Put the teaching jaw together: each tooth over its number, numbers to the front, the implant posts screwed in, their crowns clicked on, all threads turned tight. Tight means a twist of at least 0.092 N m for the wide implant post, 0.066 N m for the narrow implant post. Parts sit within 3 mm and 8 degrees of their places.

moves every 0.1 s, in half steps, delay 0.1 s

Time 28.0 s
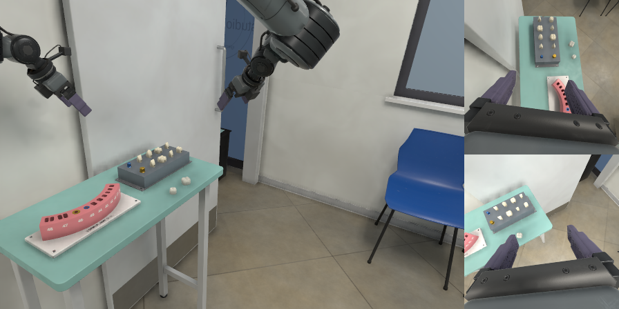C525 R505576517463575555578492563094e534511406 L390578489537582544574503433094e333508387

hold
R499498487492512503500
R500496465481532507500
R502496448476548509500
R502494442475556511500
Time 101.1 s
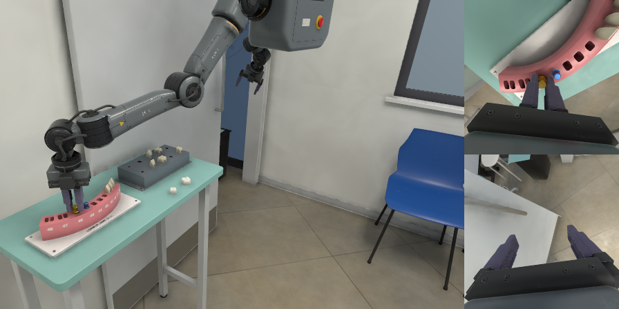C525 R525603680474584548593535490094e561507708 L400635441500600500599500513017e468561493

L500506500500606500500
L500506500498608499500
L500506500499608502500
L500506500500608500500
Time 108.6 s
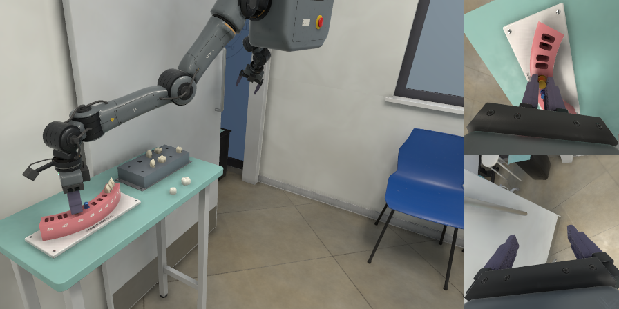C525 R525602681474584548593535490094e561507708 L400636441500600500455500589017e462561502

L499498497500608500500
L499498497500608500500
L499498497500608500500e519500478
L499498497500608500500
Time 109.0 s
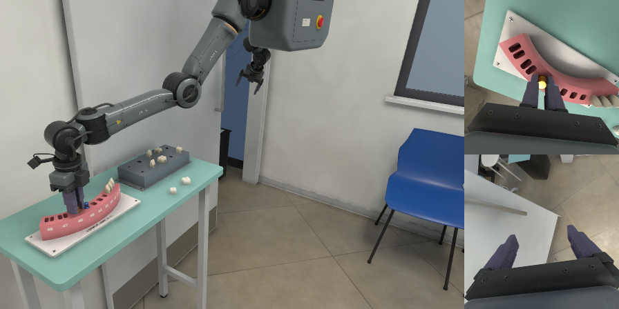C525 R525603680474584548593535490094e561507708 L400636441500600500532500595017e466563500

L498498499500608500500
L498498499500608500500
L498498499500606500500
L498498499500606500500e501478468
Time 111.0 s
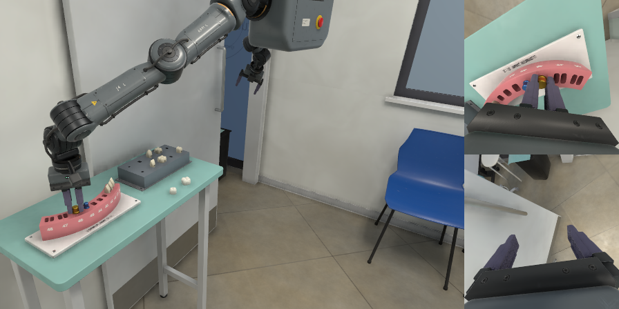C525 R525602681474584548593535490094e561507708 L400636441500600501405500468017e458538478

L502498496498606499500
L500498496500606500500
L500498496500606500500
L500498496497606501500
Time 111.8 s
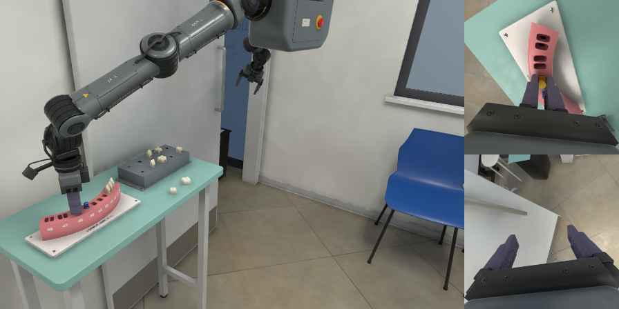C525 R525603680474584548593535490094e560507708 L400636441500600500459500591017e454534479

hold
hold
hold
hold
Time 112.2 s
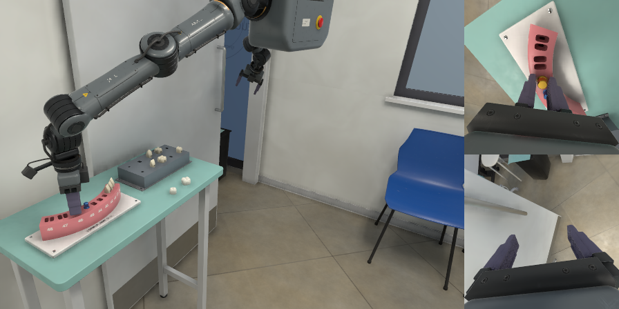C525 R525603680474584548593535490094e561507708 L400636441500600500460500592025e454534479

hold
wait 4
L501502503
hold
hold
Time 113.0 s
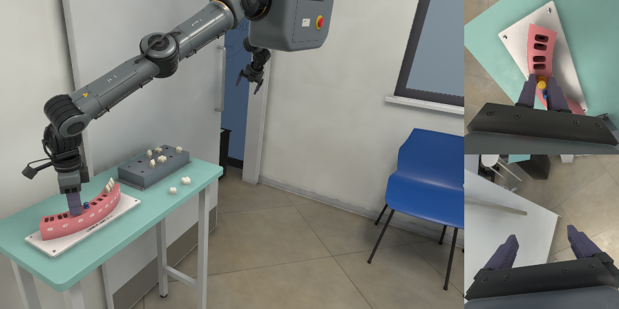C525 R525603680474584548593535490094e561507708 L400637441500600500460500592025e454535479

hold
L498490499500452500500
L500482500500404500500
L501484498500390500500
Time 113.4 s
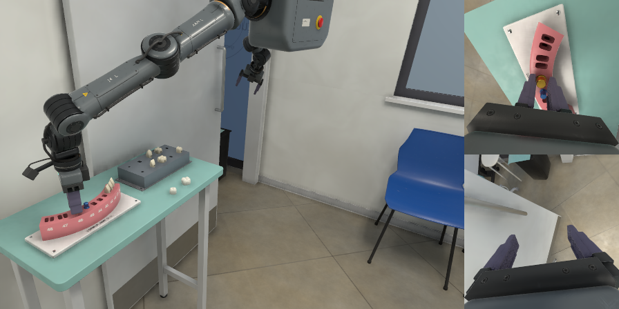C525 R525603680474584548593535490094e561507708 L400635441500600501439500579025e455535478

L501492498500388500500e520514494
L499498502500386500500e518518499
L504500502501386498500
L500500500500386500500
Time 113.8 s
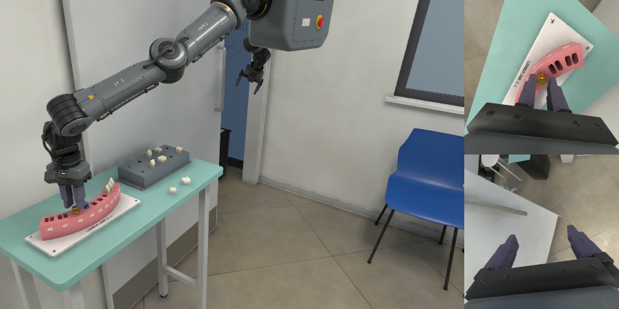C525 R525603680474584548593535490094e561507708 L400633441500600500400500505025e460537476

L498500499500386500500
L502502501500388500500e515524507
L499500502500388500500
L500500500500386500500
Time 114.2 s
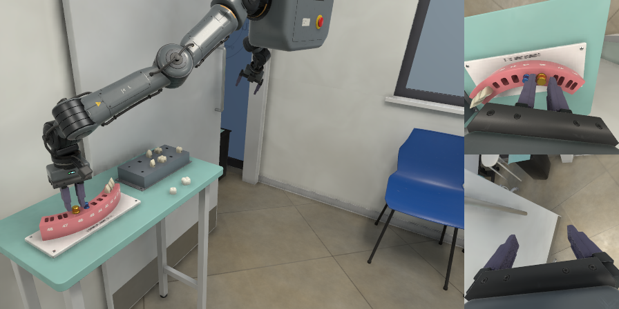C525 R525602680474584548593535490094e561507708 L400633441499600500440500420025e463542477

L498500499500386500500e514530513
L500500500500388500500
L502502501500388500500
L500500500500388500500
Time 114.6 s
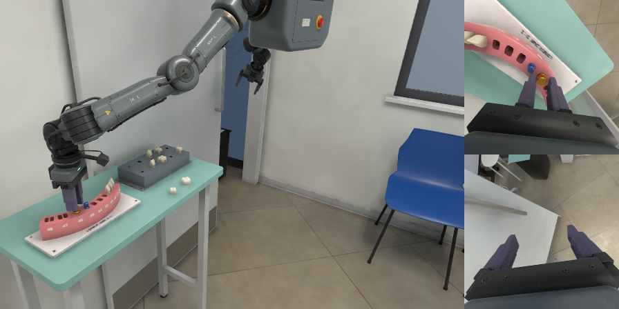C525 R525603680474584548593535490094e561507708 L400633441499600500511500401025e466547480

L500500500500386500500
L500500500500386500500
L499502502500388500500
L500500500500388500500
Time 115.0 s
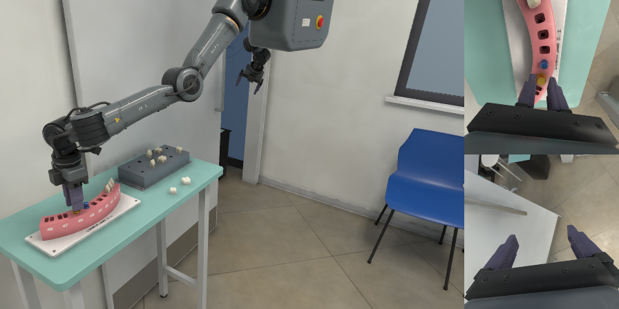C525 R525603680474584548593535490094e560507708 L400633441500600500583500445025e468555486

L500500500500388500500
L500500500498388499500
L500500500498388499500
L500500500500388500500
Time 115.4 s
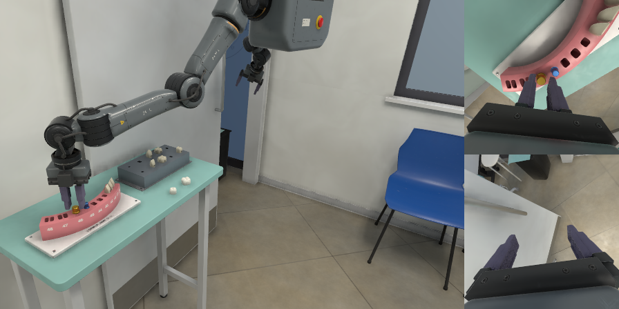C525 R525603680474584548593535490094e560507708 L400633441500600500596500528025e469561494

L500502500500388500500
L498500499498390499500
L499500502498388499500
L500500500498388499500
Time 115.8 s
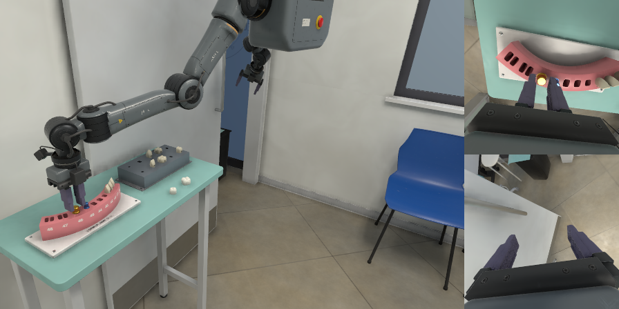C525 R525603680474584548593535490094e561507708 L400633441500600500542500591025e467563499

L500502500498388499500
L499504497500388500500
L500510500500396500500e479486504
L500512500499436497500e489492500
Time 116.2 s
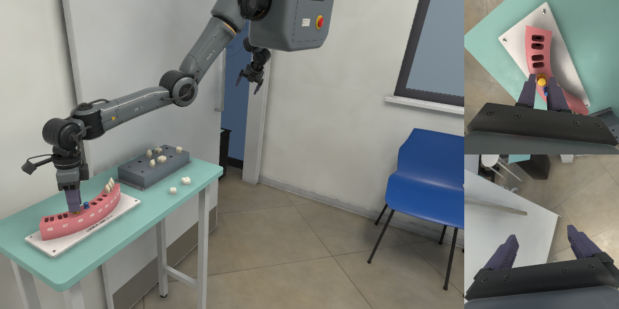C525 R525603680474584548593535490094e561507708 L400634441500600501458499591025e463562502

L500514500499478497476e495496498
L500508500500498500500e497498501
hold
hold
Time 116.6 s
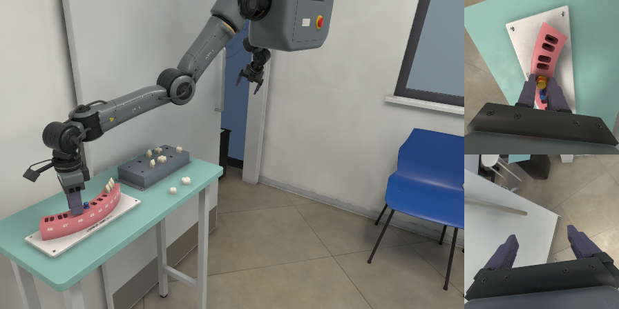C525 R525602680474584548593535490094e561507708 L400636441500600500442500581025e461560502

R500500500
hold
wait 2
L500502500500546500500
L500502500500590500500
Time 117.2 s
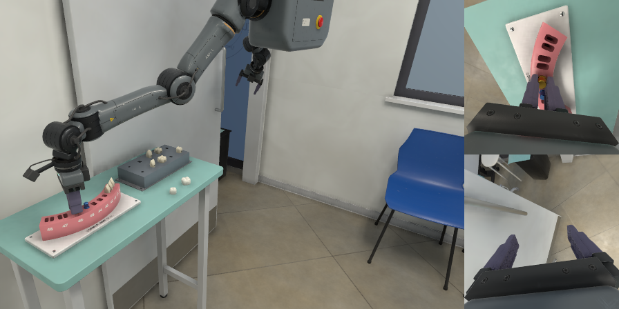C525 R525602680474584548593535490094e561507708 L400636441500600500442500582016e461560502

L500502500500604500500
L500502500500606500500
L500502500500608500500
L500500500500608500500
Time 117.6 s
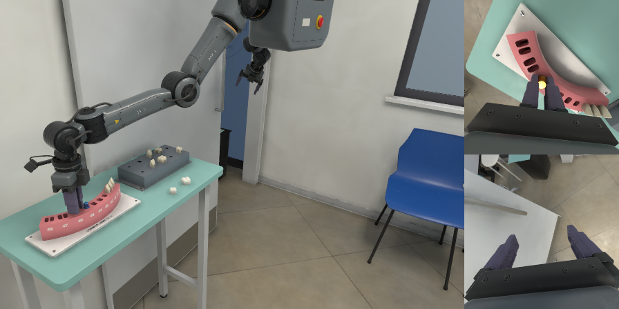C525 R525603680474584548593535490094e561507708 L400636441501600500512500599016e465562500

L500500500500606500500
L500500500500606500500e512492474
L500500500500606500500
L500500500500606500500
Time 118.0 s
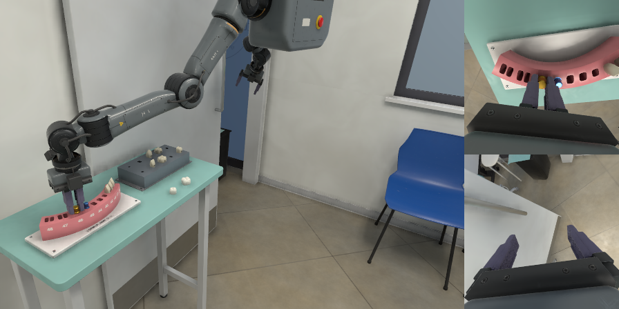C525 R525602680474584548593535490094e561507708 L400636441500600500586500551017e468561495

L500500500500606500500
L500500500500606500500
L500500500500606500500
L500500500500604500500e493468462
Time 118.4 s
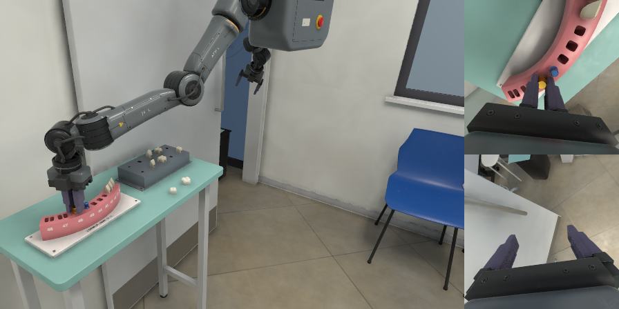C525 R525602680474584548593535490094e561507708 L400636441500600500598500482017e468558490

L500500500500604500500
L500500500500606500500
L500500500500606500500
L500500500500604500500
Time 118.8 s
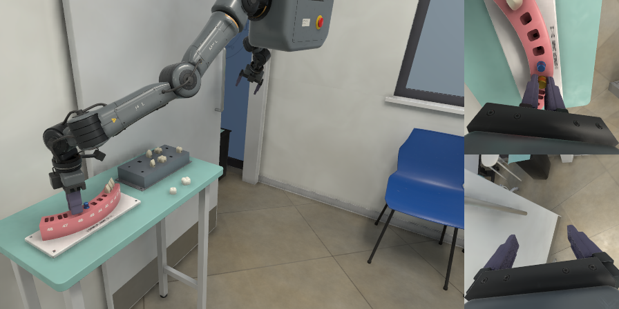C525 R525602680474584548593535490094e561507708 L400636441500600500545500411017e465549481

L502500501500604500500
L502500501500606500500
L502500501500606500500
L502500501500606500500
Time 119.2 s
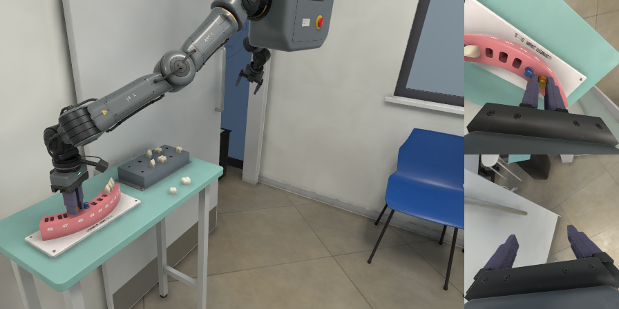C525 R525603680474584548593535490094e561507708 L400637441500600500477500403017e463544479

L502500501500606500500
L502500501500604500500
L502500501500604500500
L502500501500606500500e483486503
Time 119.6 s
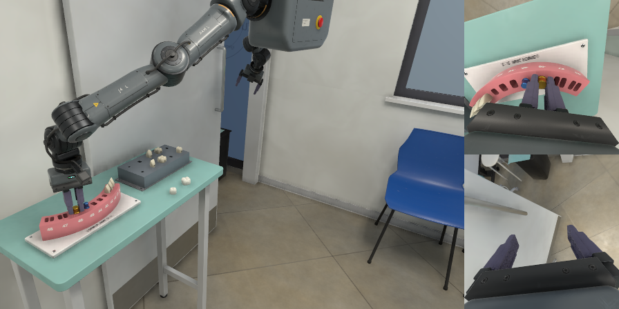C525 R525602680474584548593535490094e561507708 L400637441499600500409500458017e459538477

L502500501501606498500
L502500501500606500500
L500500500498606499500e492494503
L500500500498606499500
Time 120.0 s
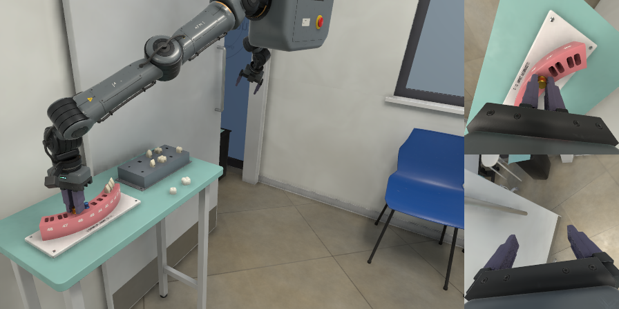C525 R525602680474584548593535490094e561507708 L400637441500600501404499528017e456536478

L500500500500606500500
L500500500500600500500e491496505
L500500500500564500500
hold
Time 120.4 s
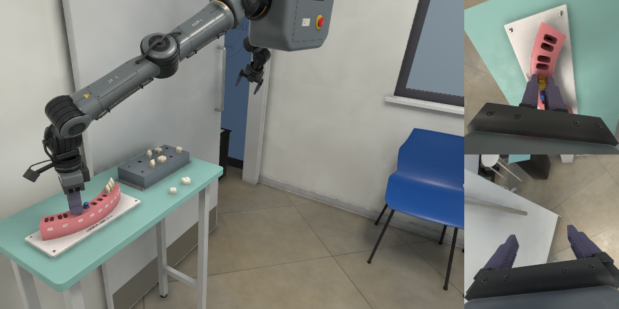C525 R525603680474584548593535490094e561507708 L400637441500600500456500590017e454535479

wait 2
L500500500500500500510
L500500500500502500509
hold
L500500500500500500500
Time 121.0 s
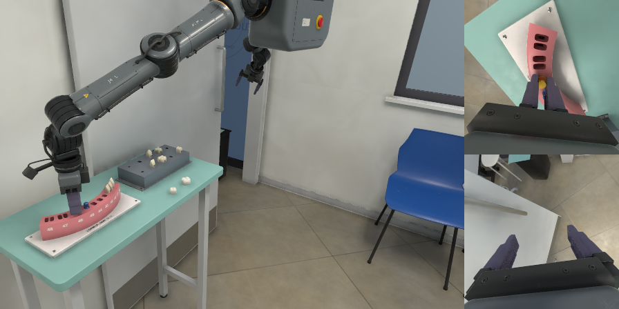C525 R525602680474584548593535490094e561507708 L400637441500600500460500592017e454534479

hold
hold
hold
hold
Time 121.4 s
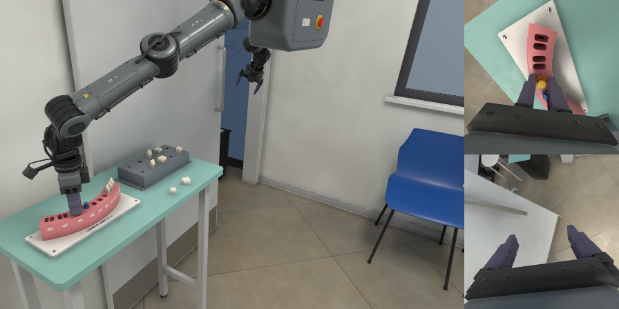C525 R525602680474584548593535490094e561507708 L400637441500600500460500592026e454534479

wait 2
R500496500 L500496500
R500482500e500482500 L500482500e503484499
R500466500e500464500 L501466498e499464502
R498458499e500456500 L500458500e499456502
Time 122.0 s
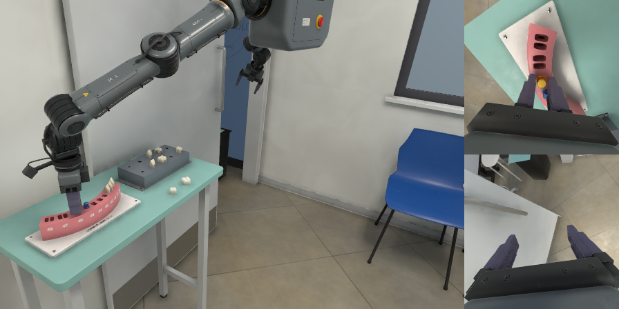C525 R525601680474584548593535490094e561505708 L400635441500600500460500592026e454533479

R500462500e500462500 L499462502e499460502
R500474500e500474500 L502474501e499472502
R500490500 Le500490500
hold
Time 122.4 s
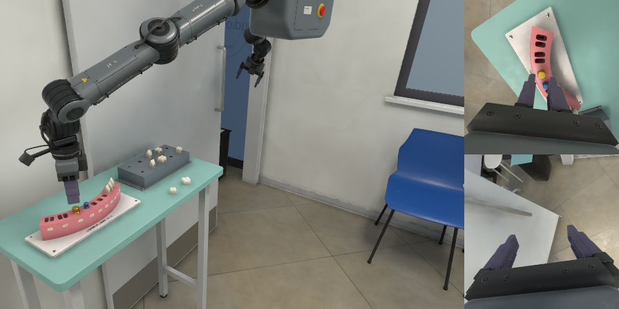C525 R525593680474584548593535490094e561497708 L400627441500600500460500592026e454525479

hold
hold
L498498499
L498498499497500501508
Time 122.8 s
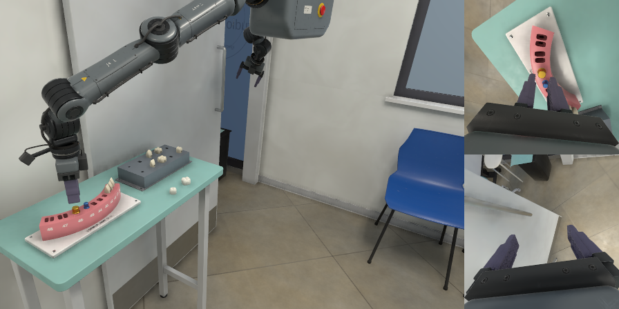C525 R525593680474584548593535490094e561497708 L400627441500600500460500592026e454525479

L503498512497496503500
L514502528497494503500
L519504535497494501500
L516500533497494503500
